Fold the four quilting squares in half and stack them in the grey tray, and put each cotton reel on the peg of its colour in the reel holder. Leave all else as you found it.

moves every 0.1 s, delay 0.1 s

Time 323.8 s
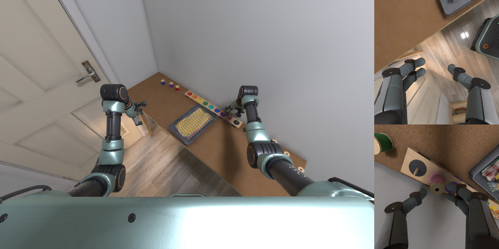C557 R574663381501597523401499510038t500472646i512527647m488527647e569610288 L432641352506597522526520406044t500531646i512470646m488470647e428622269 E500556

R509488485501503499500
R516491474502504499500
R521493467502505500500
R523494464501505500500
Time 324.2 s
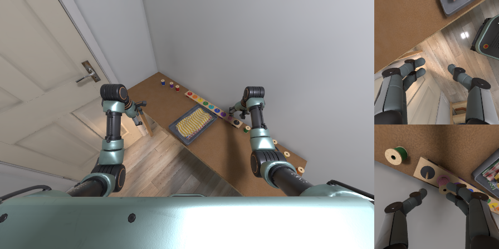C557 R580659372504597525401500515038t500472646i512527647m488527647e572615281 L433641352506597522526520406044t500531646i512470646m488470647e428622269 E500556

R524495464501505500500
R524497465500505500500
R525497466500505500500
R525498468500506500500
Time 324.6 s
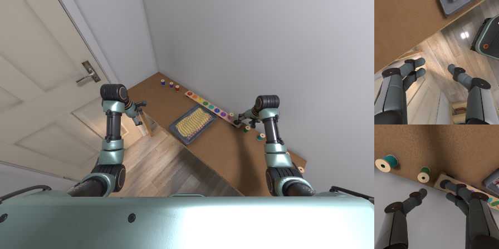C557 R590657358506596526403500523038t500472646i512527647m488527647e584620267 L432641352506597522526520406044t500531646i512470646m488470647e428622270 E500556

R528499469499506500500
R531501472499506500500
R532503476500505500500
R533505479500505500500
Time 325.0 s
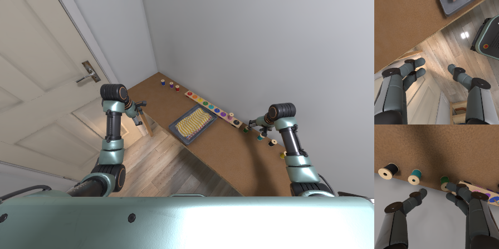C557 R603657346509596525405500532038t500472646i512527647m488527647e599617254 L432641352506597522526520406044t500531646i512470646m488470647e428622270 E500556

R533506482500505500500
R532507483500505500500
R529507485500504500500
R526508486500504500500
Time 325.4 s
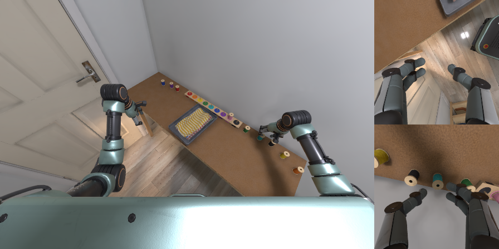C557 R617661338510596524408500538038t500472646i512527647m488527647e613609245 L432641352506597522526520406044t500531646i512470646m488470647e428622270 E500556

R523508488500503500500
R521508490500503500500
R517507492500503500500
R514506494
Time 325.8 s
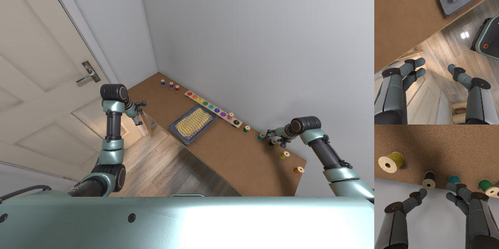C557 R627665334511597524410500543038t500472646i512527647m488527647e620603241 L432641352506597522526520406044t500531646i512470646m488470647e428622270 E500556

R509504495500501500500
R504501497
hold
hold
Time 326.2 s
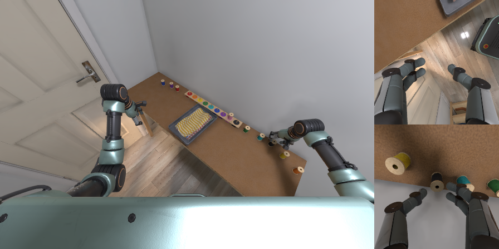C557 R631667333511597523410500544038t500472646i512527647m488527647e621601240 L432641352506597522526520406044t500531646i512470646m488470647e428622270 E500556

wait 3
R498499499
hold
hold
R500502500
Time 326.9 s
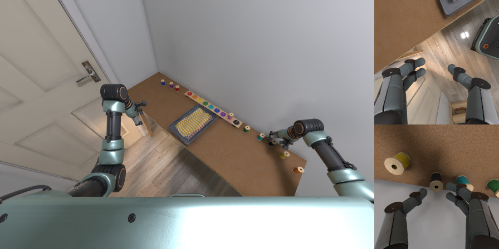C557 R631667333512597523410500544038t500472646i512527647m488527647e621601240 L432641352506597522526520406044t500531646i512470646m488470647e428622270 E500556

R500507500
R500511500
R500512500
R499511499
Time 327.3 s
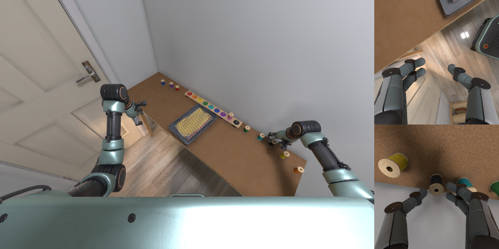C557 R631671333511597523410500544038t500472646i512527647m488527647e619603240 L432641352506597522526520406044t500531646i512470646m488470647e428622270 E500556

R499509499
R499504499
hold
hold
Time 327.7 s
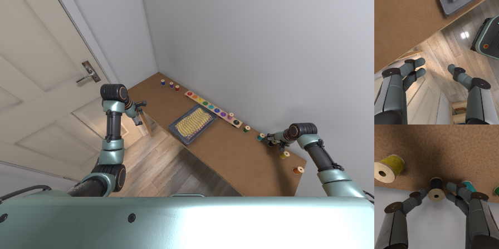C557 R631674333511597523410500544038t500472646i512527647m488527647e617606241 L432641352506597522526520406044t500531646i512470646m488470647e428622270 E500556

hold
Rt500505500i500495500m500495500
hold
Rt500505500i500494500m500495500
Rt500505500i500494500m500495500
Rt500505500i500495500m500495500
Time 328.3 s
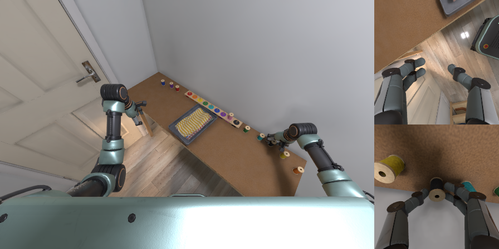C557 R631674333512597523410500544029t500477646i512523647m488522647e617606241 L432641352506597522526520406044t500531646i512470646m488470647e428622270 E500556

Rt500501500i500499500m500495500
Rt500503499i500497499m500498499
R500499499t500508497i500494498m500496498
Rt500512495i500491497m500494497
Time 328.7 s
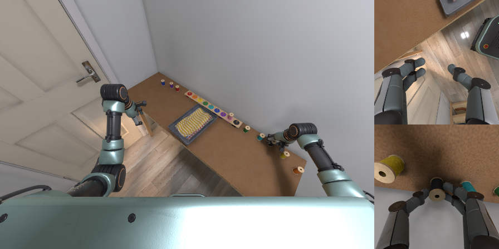C557 R631674333512597523410500544025t500478646i512520647m488519647e617606241 L432641352506597522526520406044t500531646i512470646m488470647e428622270 E500556

Rt500513495i500491497m500492497
R499495499t500511496
R499489499i500490497
R500483499t500507498i500493498m500495499
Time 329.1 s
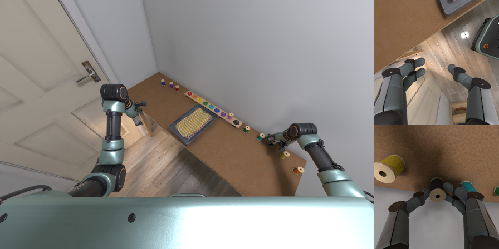C557 R631674333511597523410500544023t500480645i512520647m488519646e617606241 L432641352506597522526520406044t500531646i512470646m488470647e428622270 E500556

R500479499
R498477499500499500500
R496475501500498500500
R488477505499496501500
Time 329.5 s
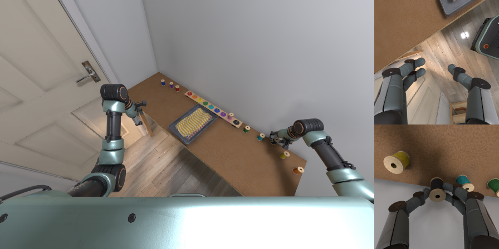C557 R631666333512597523410500544023t500479645i512520647m488520646e621601240 L432641352506597522526520406044t500531646i512470646m488470647e428622270 E500556

R477477511498493501500
R469480515498492501500
R465483516499491500500
R464487516499490500500
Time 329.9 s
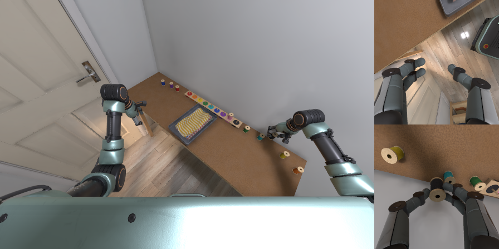C557 R622656338508597522407500536023t500479645i512520647m488519646e619602245 L432641353506597522526520406044t500531646i512470646m488470647e428622270 E500556

R463489516500490500500
R464492519500490500500
R466495522500489500500
R470498526500489500500
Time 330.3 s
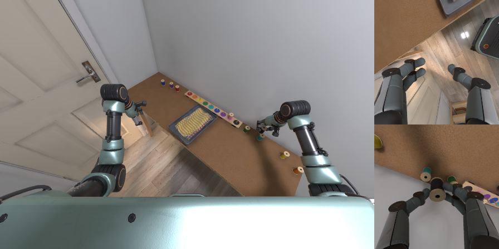C557 R606652345505597523402500521023t500479645i512520647m488519646e607612254 L432641352506597522526520406044t500531646i512470646m488470647e428622270 E500556

R474500530500489500500
R476501532500490500500
R478502530501491500500
R478503530501491499500
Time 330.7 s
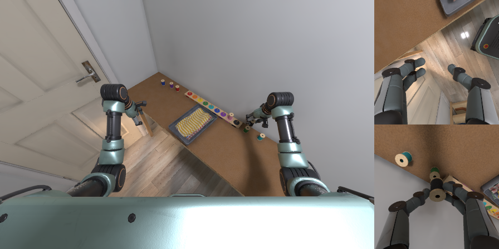C557 R595652358501597522400500505023t500479645i512520647m488519646e592616268 L432641352506597522526520406044t500531646i512470646m488470647e428622269 E500556

R479504529500492499500t500509497i500492497m500494498
R482505524500492500500m500493498
R488506516501493500500t500510497i500491497m500492498
R495508507501496500500t500511496
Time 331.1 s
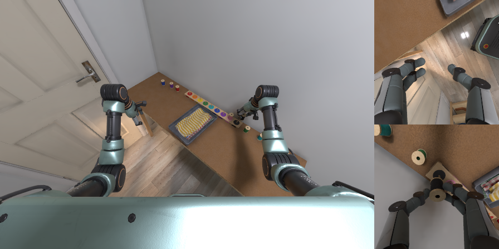C557 R586655370498597522400500492023t500479645i512520647m488519646e581614279 L433641352506597522526520406044t500531646i512470646m488470647e428622269 E500556

R498510502
R500508499t500507498i500493498m500495498
hold
R500500499
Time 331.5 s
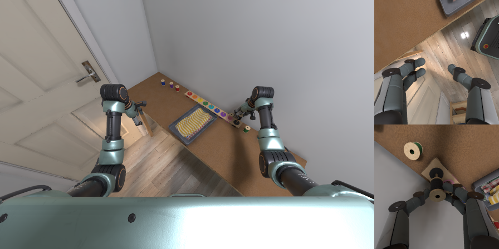C557 R584659373497597523401500488023t500480645i512520647m488519647e579614280 L432641352506597522526520406044t500531646i512470646m488470647e428622269 E500556

hold
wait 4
R501499499
hold
hold
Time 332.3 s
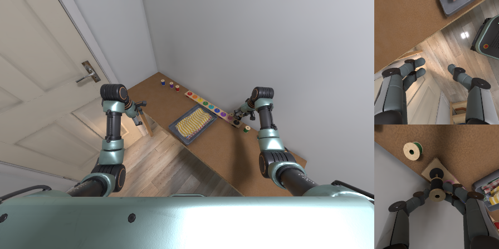C557 R584659373497597523401500489023t500479645i512520647m488519646e579614280 L432641352506597522526520406044t500531646i512470646m488470647e428622269 E500556

hold
R500500499
R500502499
R500504499
R500505499
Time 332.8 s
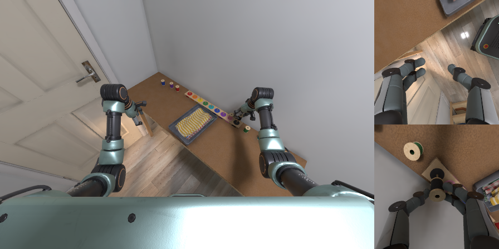C557 R585660373497597523401500489023t500479645i512520647m488519646e579614280 L432641352506597522526520406044t500531646i512470646m488470647e428622269 E500556

R500505499
R499504499
R499504499
R500504499
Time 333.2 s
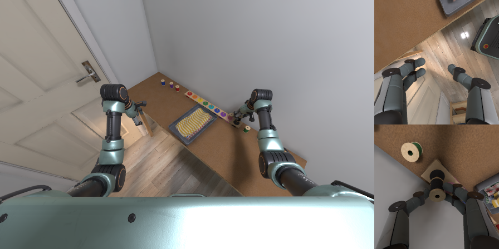C557 R585663373497597523401500489023t500479645i512520647m488519646e579614280 L432641352506597522526520406044t500531646i512470646m488470647e428622269 E500556

R500505499
R500505499
R500504499
R500504499
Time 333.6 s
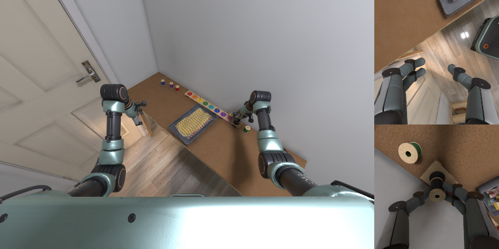C557 R585665373497597523401500489023t500479645i512520647m488519646e579614280 L432641352506597522526520406044t500531646i512470646m488470647e428622269 E500556

R500505499
R500505499
R500505499
R500504499
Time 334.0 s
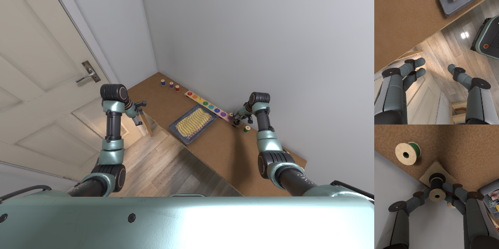C557 R585668373497597523401500489023t500479645i512520647m488519646e578615280 L432641352506597522526520406044t500531646i512470646m488470647e428622269 E500556

R500504499
R500505499
R500504499
hold
